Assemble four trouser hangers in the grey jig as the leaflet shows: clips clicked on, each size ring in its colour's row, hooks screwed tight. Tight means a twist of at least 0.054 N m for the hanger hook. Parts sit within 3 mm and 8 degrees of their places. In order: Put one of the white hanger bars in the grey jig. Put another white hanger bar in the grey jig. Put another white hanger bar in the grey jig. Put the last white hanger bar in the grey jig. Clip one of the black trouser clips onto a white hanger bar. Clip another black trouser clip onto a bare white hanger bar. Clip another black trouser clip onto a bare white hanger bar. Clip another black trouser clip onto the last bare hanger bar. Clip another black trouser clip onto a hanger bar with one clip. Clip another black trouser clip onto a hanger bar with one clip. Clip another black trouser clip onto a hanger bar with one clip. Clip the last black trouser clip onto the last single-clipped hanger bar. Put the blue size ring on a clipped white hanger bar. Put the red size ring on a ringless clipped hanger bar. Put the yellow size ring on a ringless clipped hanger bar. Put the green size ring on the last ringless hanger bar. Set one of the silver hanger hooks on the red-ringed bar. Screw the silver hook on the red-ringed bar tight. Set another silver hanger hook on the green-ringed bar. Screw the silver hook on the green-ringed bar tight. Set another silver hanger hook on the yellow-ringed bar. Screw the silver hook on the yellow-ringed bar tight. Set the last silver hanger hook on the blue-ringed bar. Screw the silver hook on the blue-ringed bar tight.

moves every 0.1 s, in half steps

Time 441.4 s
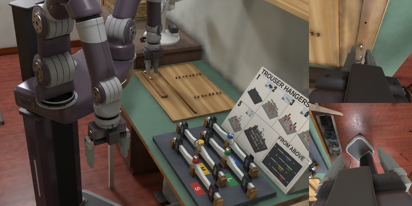C533 R476685459500600500414500449094e452567486 L510721666500600499408499461028e501596648

L499500497
hold
L499498497501500498472
hold
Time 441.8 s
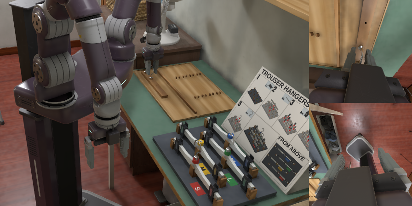C533 R476685459500600500414500449094e452567486 L510721665500600499408500461028e501597648

hold
L500498500
hold
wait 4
L500498496
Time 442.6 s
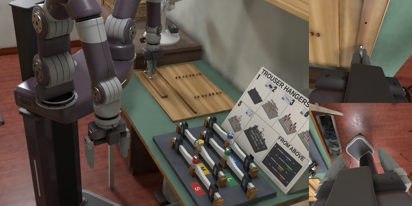C533 R476685459500600500414500449094e452567486 L510721665501600499408500461007e501597648

hold
hold
L499480497
L501458494
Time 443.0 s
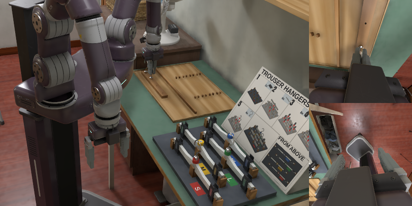C533 R476685460500600500414500449094e452567486 L510720665500600500408500461007e500595647

L512442473
L526440444
L538452421499500502500
Re499500502 L547470407e537464442
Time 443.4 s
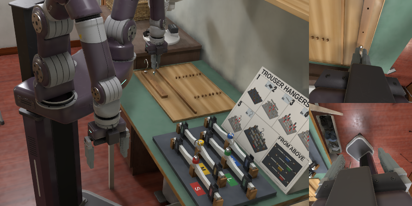C533 R476685459500600500414500449094e452567486 L515708655500600500408500460007e502585636

L552482400
L550486400
L550488400
L549488397
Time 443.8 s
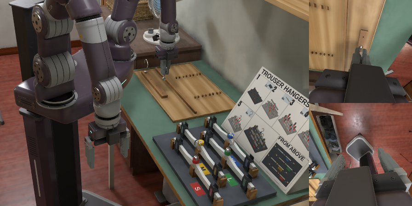C533 R476685459500600500414500449094e452567486 L525705634499600501408499460007e511580622

L548488394
L547488396
L545488395
L542488394
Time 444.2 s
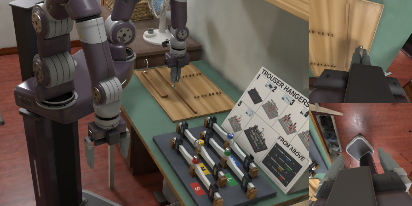C533 R476685459500600500414500449094e452567486 L535703612499600501408500460007e517578606

L536488391
L534488390
L532488391
L530486391
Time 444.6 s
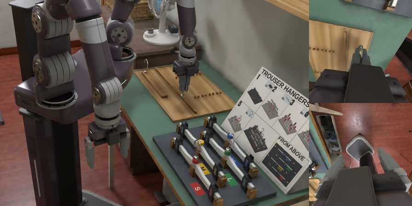C533 R476685459500600500414500449094e452567486 L542700590499600501408500460007e519577591

L526488389
L522488389
L520488388
L517486389
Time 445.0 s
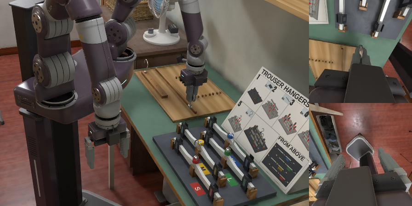C533 R476685459500600500414500449094e452567486 L547698567499600501408500460007e519578577

L515486388
L514488388
L514488388
L515488390
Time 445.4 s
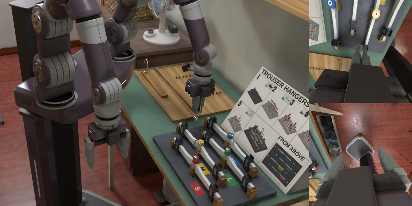C533 R476685459500600500414500449094e452567486 L550696546499600501408500460007e518580565

L513492394
L511498402
L508508429
L506516459
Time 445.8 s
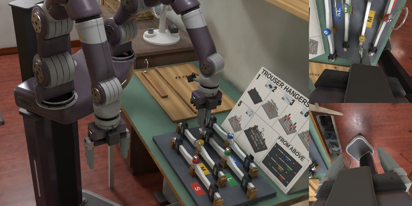C533 R476685459500600500414500449094e452567486 L552696523499600501408499461007e518586554

L503512484
hold
hold
hold
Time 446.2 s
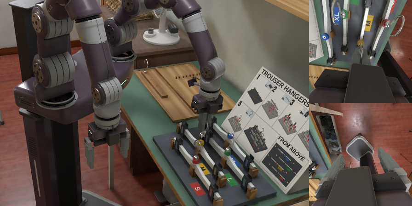C533 R476685459500600500414500449094e452567486 L553697521499600500408499461007e519588553

hold
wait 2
L498500504
hold
L498498504
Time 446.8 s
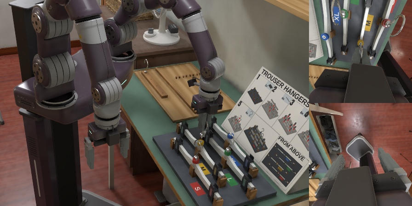C533 R476685459500600500414500449094e452567486 L553697521499600500408499461007e519588553

hold
L499498502
L499502502
L497510501
L497516501
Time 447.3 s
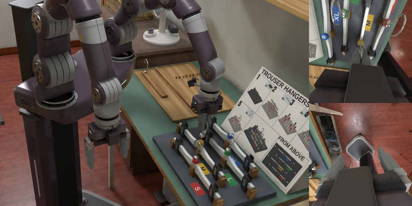C533 R476685459500600500414500449094e452567486 L553698521499600500408499461007e520588553

L497514501499502497500
L499512502
L499510502500500500500
L499508502
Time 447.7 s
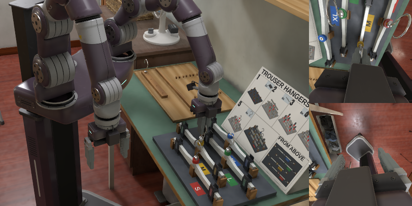C533 R476685459500600500414500449094e452567486 L552702521500600500408500461007e520590552

L499508502
hold
hold
hold
